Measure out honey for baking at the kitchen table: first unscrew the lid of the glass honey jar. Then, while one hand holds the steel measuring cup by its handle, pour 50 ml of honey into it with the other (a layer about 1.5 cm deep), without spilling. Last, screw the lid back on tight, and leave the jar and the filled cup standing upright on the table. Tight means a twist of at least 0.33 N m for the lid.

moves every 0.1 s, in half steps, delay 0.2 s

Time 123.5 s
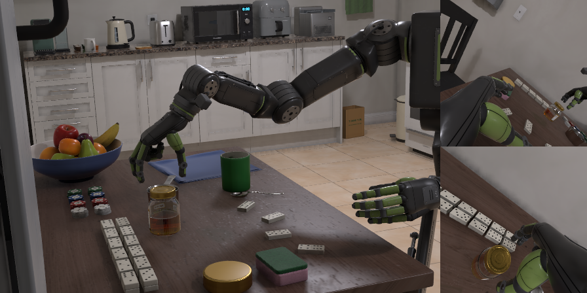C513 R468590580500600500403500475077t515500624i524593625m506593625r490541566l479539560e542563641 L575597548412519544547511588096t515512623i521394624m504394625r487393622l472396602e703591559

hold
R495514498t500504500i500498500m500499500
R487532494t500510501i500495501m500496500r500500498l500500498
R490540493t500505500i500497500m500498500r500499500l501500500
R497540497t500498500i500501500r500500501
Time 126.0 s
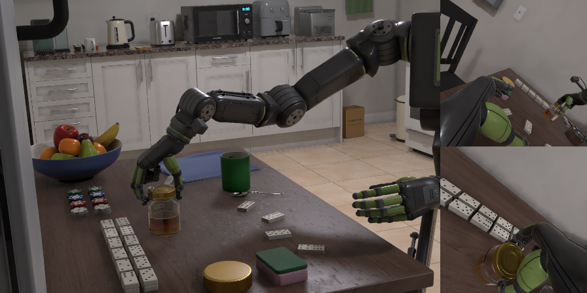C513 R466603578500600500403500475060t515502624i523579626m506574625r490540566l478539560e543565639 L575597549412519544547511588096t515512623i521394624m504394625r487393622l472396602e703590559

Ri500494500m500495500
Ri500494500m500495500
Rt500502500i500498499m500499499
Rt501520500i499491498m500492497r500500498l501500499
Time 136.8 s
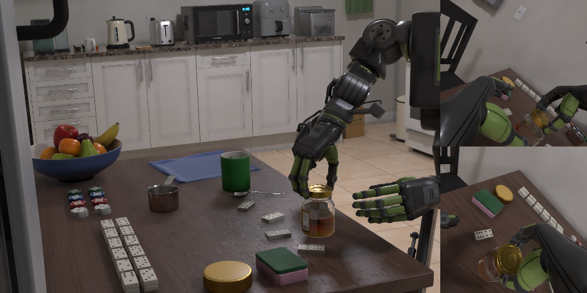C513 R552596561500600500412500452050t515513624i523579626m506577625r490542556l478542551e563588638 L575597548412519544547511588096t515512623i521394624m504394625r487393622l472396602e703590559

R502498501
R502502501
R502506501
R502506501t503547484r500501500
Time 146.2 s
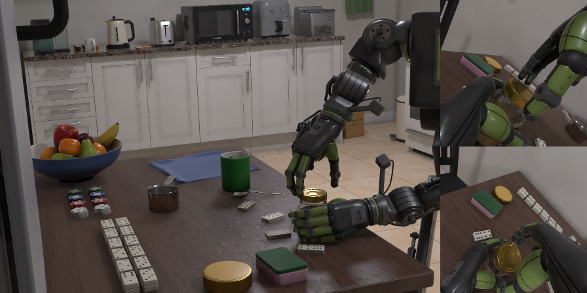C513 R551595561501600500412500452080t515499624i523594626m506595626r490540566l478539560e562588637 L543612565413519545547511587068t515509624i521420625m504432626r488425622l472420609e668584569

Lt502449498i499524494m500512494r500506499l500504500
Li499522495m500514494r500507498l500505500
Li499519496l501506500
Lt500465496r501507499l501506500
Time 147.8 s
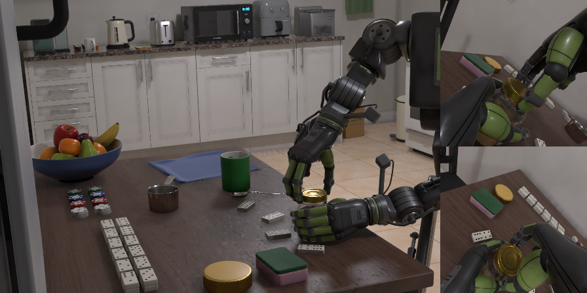C513 R549598560501600500412500452058t515510624i523585625m506583626r490540566l478539560e563588638 L543612565413519545547511587044t516489626i521426624m504434625r487427621l472422609e668584569

Ri500495500m500495500
Ri500495500m500500499
Rt501515499i500495499m500494498r500500499l500500499 L503498499t497466496m501512495r501507499
R504498502500496500500t502530495i499488498m500488496r500500497l501500497
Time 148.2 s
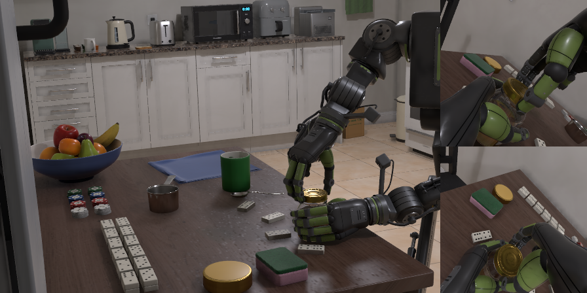C513 R549598560500600500412500452055t515509624i524580626m506579626r490540566l478539560e563588638 L543612565413519545547511587045t515490626i521426624m504434625r487427621l472422609e668584569

R504498500500480500500t503541490i498482497m500482495
R503498499500460500500i498481497m500482495r500500497
R502498501500432500500t502539489i498479496m500480494r500500497l501500498
R504498502500408500500t498539490i499478496m500481495l501500498 L503498503500500500500
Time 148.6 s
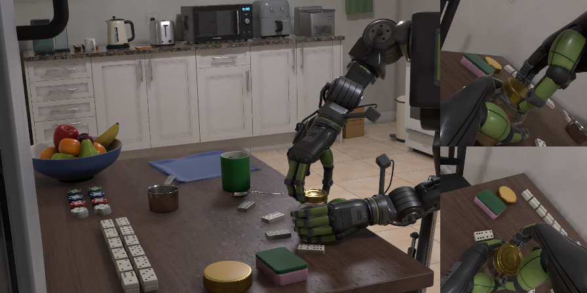C513 R549598560500600500418500443051t517513624i523580625m506578625r490540563l479539557e562588640 L543612564412519545547511588045t515490626i521426624m504434625r488427622l472422609e668584569

R506498501499398497500t495538489r500500497l500500498
R509498500499394497500t491538489i500476495m501484495r500500497l500500498
R511498500499394497500t489537489l500500498
R508498501501396498500 Lt497466496i499516497r500507498
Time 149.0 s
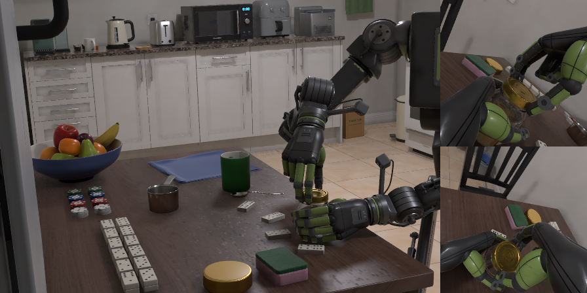C513 R548598560500600500468500405049t522515624i522581626m504576625r490540560l479540555e554584650 L543612564412519543545512588044t515490626i521427624m504434625r488428622l472422609e668585570

R505498504501398498500t502536490m501479494r500501498l500501498
R502498505501398498500
R502498505503398499500t508536490
R502496505503398499500i498478496r499501499l500501499
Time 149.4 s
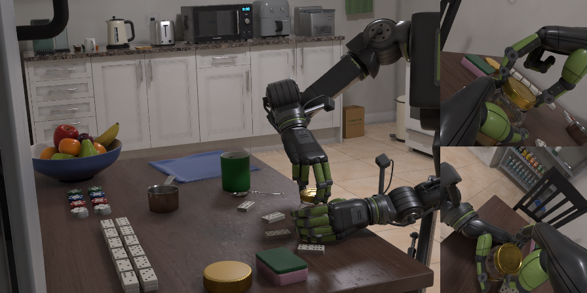C513 R549598560500600499543499410049t509515624i524580625m506579625r490540558l479540552e548576651 L543612565412519544546512588044t514490626i521427623m504434625r488428622l472422609e668585569

R502496505503396499500 L503498497
R501496507502400501500
R501496507502420501500t508536490r500502499e499450434
R501496507504444502500e495452458
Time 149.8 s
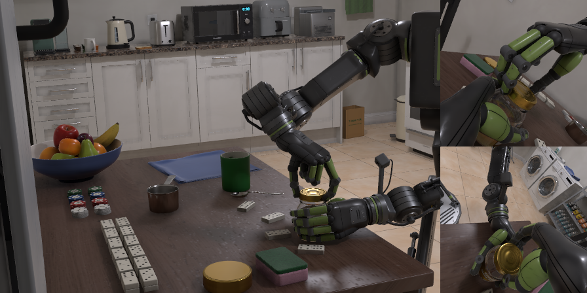C513 R549598560501600498593499464049t510515624i524580625m507579625r490541556l478541551e546569636 L543612565412519544547512588044t514490626i521427623m504434625r487428622l472422609e668585570

R499496508504470502500t510537490m499479494
hold
hold
R502498501500500500500 Lt498467496i499515498m501511496
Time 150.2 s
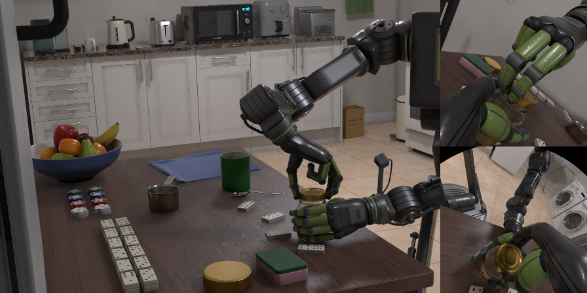C513 R549598560501600498600499498049t512514624i524580625m506578625r490543556l478541551e546561627 L543612565412519544547512588044t514490626i521427623m504434625r487428622l472421609e668584570

hold
hold
Lt499467497i499516498m500510496
R502498501500500500500t508538489
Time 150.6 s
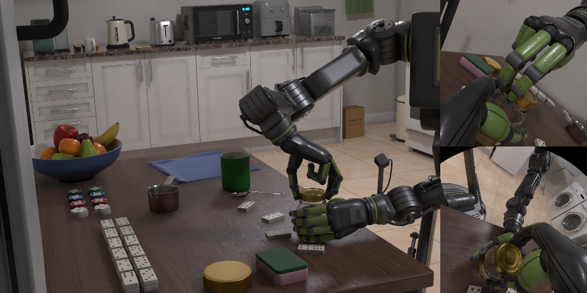C513 R550598559502600497600498498049t513514624i524580625m506577625r490543556l478541551e547561626 L543612565412519544547512588043t514489626i521427624m505434625r487428622l472422609e668584569

hold
hold
hold
Rt505536490m500482495
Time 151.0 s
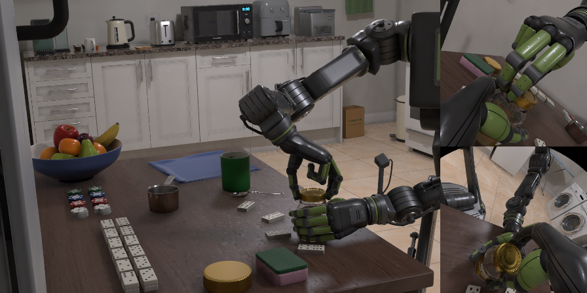C513 R550598559502600496600498499049t515514624i524580625m506577625r490543556l478541551e547561626 L543612565413519544547512587045t514490626i521426624m504434625r487428622l472422609e668584569

Rt502518497i499490499m500491498
Rt500499500i500501500m500501500
Rt500498500i500502500m500502500
Rt500496500i500504500m500504500 Lt500466496i499517497
Rt500489500i500511500m500511500r500498502l500499501
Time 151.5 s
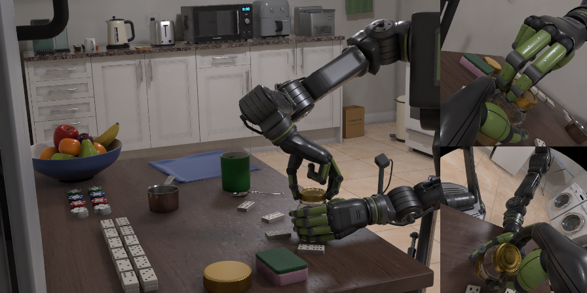C513 R550598559502600496600498499053t515512624i524581626m506578626r490543556l478541551e547561626 L543612565413519544547512588046t514491626i521426624m504434625r487428622l472422609e668584569

Rt500489499i500514499m500514499r500499504l500499503
Rt500493500i500507500m500510500r500497505l501497504
Rt500499500i500499500m500503500r500499506l501499505
Rm500499500r500500504
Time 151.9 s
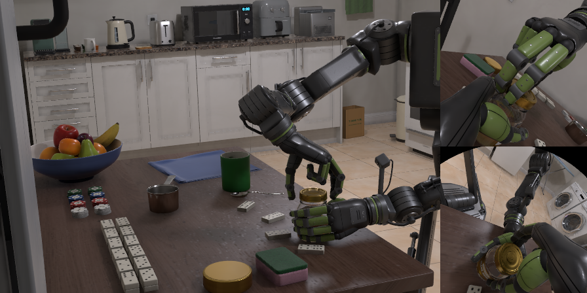C513 R549598559502600497600498498075t515502624i524594625m506591625r490541558l478540553e547561626 L543612565412519544547512588043t514489626i521426624m504434625r487428622l472422609e668584569

Rt500502500m500498500r500500504l500500503
Lt500467496
Rr500500502l500500502
Rr500500502
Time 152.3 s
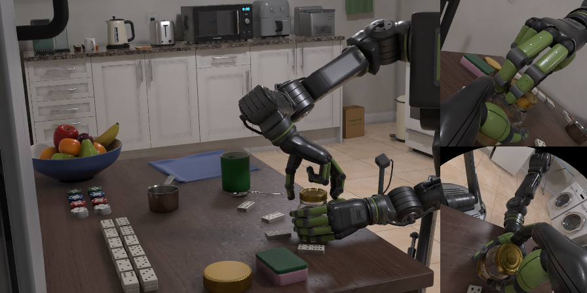C513 R549598559502600497600498498073t515503624i524591626m506591625r490540564l478539558e547561626 L543612565412519544547511588043t514488626i521426624m504434625r487428622l472422609e668584569

hold
hold
R504496506505524504500
R503496512507550503500
R501498512504572502500
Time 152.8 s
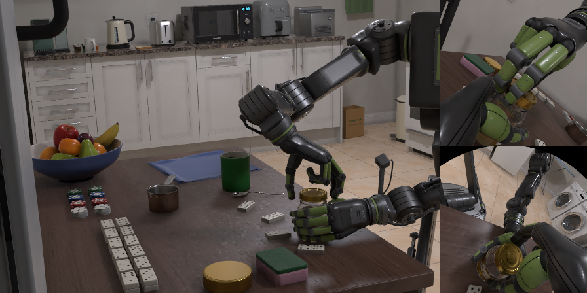C513 R549598559502600497600498498072t515503624i524591626m506591625r490540566l478539559e547561626 L543612565412519544547511588043t515488626i521426624m504434625r487428622l472422609e668584569

R502498505500588500500
R504498502500596500500
R504498500500598500500
R504498500499598502500
